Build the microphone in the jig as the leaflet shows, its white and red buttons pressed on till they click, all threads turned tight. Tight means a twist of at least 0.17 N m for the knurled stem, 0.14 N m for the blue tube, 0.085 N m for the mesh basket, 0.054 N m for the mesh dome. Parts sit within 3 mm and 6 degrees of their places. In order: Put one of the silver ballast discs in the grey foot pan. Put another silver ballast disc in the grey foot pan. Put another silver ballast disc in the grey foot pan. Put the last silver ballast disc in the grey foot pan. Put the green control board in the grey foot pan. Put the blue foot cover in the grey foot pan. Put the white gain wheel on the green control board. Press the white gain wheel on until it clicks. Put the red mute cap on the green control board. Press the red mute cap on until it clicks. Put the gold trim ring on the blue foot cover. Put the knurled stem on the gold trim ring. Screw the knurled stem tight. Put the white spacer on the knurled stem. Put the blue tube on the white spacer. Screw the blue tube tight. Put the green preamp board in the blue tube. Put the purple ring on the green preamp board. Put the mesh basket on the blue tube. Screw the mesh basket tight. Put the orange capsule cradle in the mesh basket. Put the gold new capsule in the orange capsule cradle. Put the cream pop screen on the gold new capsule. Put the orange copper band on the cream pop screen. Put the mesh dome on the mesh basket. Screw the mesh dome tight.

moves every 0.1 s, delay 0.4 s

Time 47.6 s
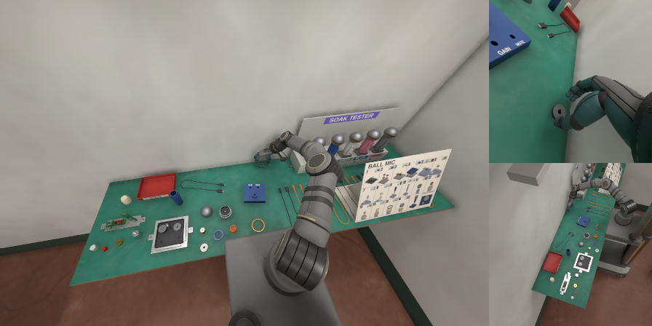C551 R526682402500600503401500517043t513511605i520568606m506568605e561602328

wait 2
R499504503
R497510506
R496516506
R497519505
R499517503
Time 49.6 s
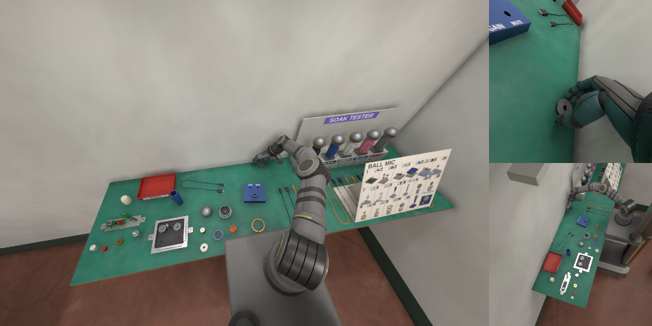C551 R525690404500600503401500517032t513517605i520563606m506561605e557610331

Rt500503499i499497499m500498499
Rt500509498i499496498m500496499
hold
Rt500506499
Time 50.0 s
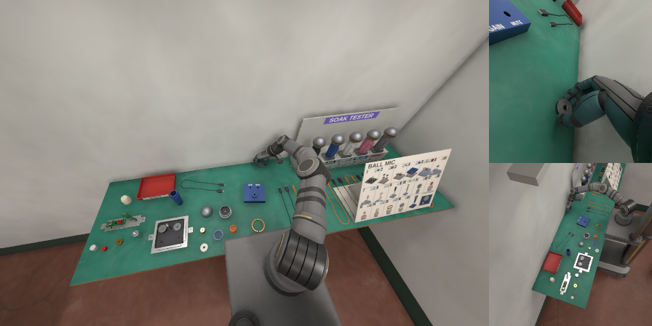C551 R525690404500600503401500517029t513517605i521558606m505559605e558610331

R500495500t500505500
R500489500i500497500
R500484500
R500483500t501506499m500498500
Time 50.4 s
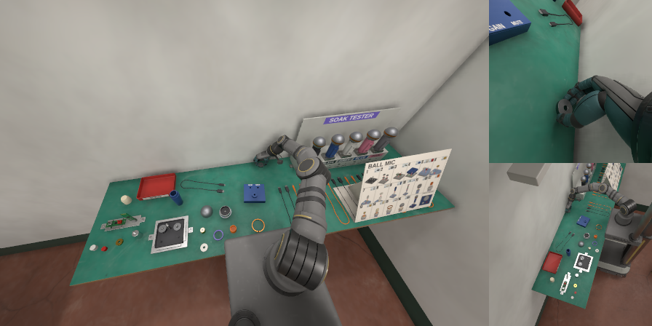C551 R525691404500600503401500517027t513519604i520558605m505558605e557610331

R500487500
hold
hold
Ri499497499m500497499
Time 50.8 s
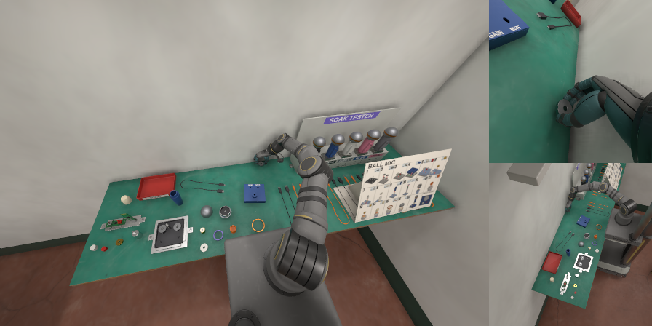C551 R525686404500600503401500517027t513518605i521558606m505558605e558607330

Rt500506499m500496499
R499499499
R497497492500502499500
R493494483501506499500
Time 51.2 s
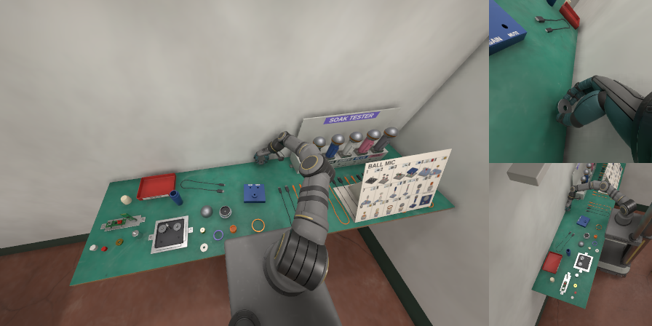C551 R525684404500600503401500517027t513519605i521558606m505559606e559606330

R488491468501511500500t500505499m500497499
R483488455501515500500
R479485443500520500500
R475484438500525500500t500507499
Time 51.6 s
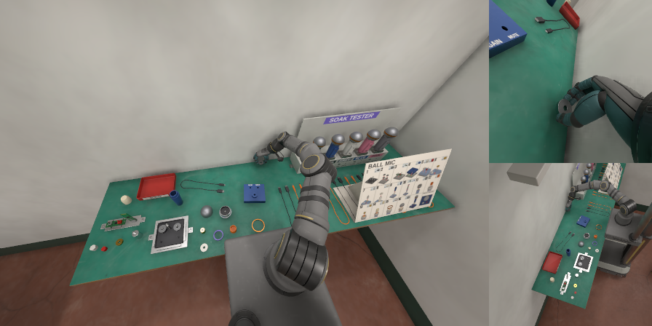C551 R524684401501600504402501520027t513519605i520558605m505558606e561601329

R472486442500529500500
R469488452500531500500
R465489472500532500500
R461490490500532500500
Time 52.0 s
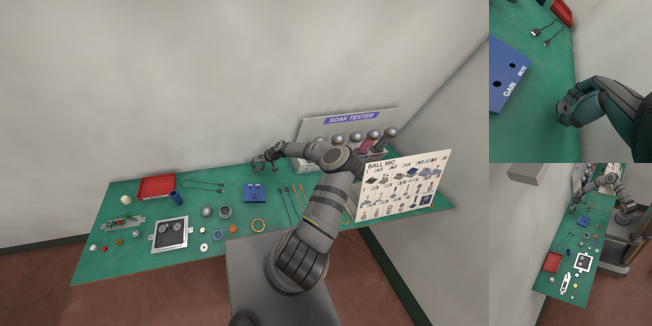C551 R516678383502600505410500544027t513518605i520558605m505558605e566581318

R459489508501530499500
R459489518501527499500e424485498
R466489519501521499500
R475491515501514500500
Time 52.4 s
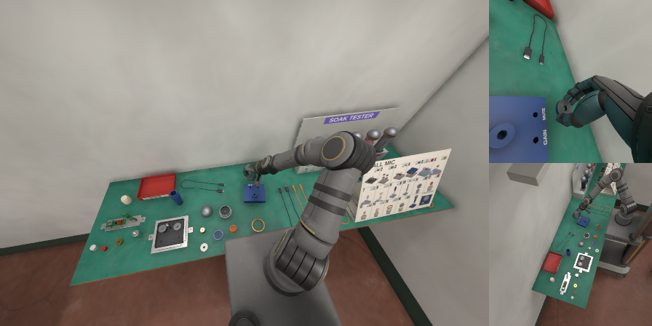C551 R504674371504600504435500576027t513518605i520558605m505558605e552565314

R486494509501508500500
Rt500505499i500498500
hold
hold
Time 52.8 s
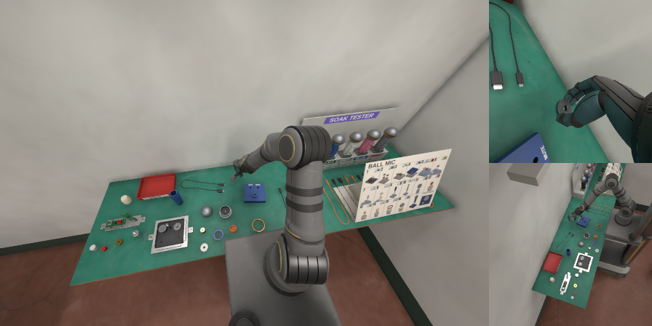C551 R492670377506600503460500591027t513518605i520558605m505558605e528561313

hold
hold
hold
B499502500
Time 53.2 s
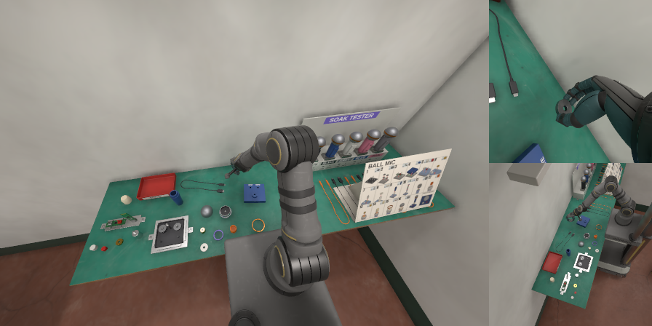C551 R490670378506600504462499593027t513518605i520558606m505558605e525561312

B495508500
B489517500
B483525500
B477533500
B473540501
